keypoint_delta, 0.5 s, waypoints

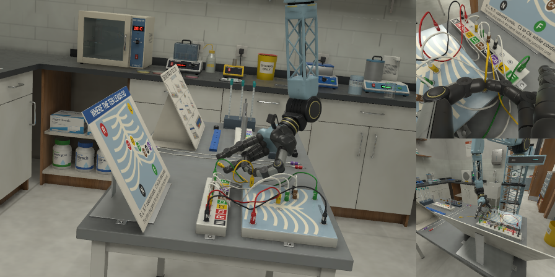R 166 432 1404, -55 62 -56, -72 0 70, 0, tips 0 -13 158, 30 108 170, 0 9 161, -30 108 170. Camera 1298, 2 24 97, 100 -9 0

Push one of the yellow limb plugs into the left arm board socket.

R501514500500500501500500501t500519487i500497502m500472480r500493504
